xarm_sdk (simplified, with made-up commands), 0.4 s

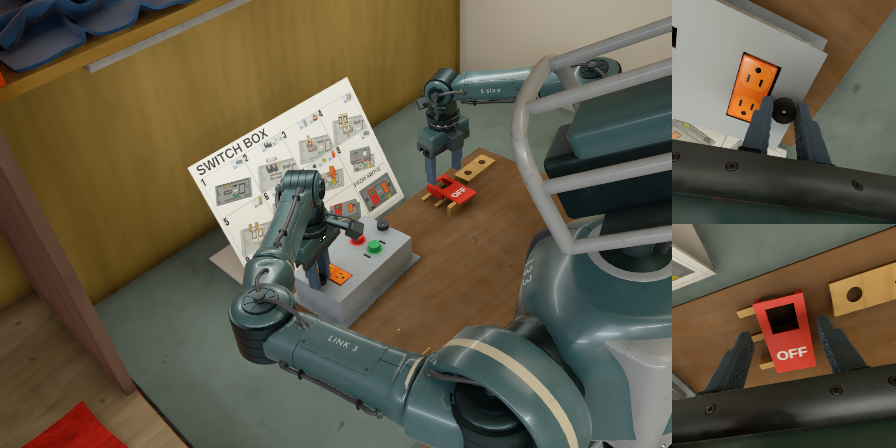R 588 -338 74, 0 0 -100, -10 -100 0, 65. L 543 74 92, 0 0 -100, -25 97 0, 23. Base. Camera -182 577 957, 61 -47 -64, -68 -72 -12
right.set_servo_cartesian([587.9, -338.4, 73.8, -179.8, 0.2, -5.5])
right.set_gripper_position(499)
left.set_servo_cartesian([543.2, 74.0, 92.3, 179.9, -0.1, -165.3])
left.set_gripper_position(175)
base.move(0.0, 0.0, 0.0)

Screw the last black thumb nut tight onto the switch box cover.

right.set_servo_cartesian([588.1, -338.6, 73.4, -179.8, 0.2, -5.5])
left.set_servo_cartesian([542.2, 74.9, 91.3, 179.9, -0.1, -220.3])
left.set_gripper_position(99)
base.move(-0.1, 0.1, 0.0)
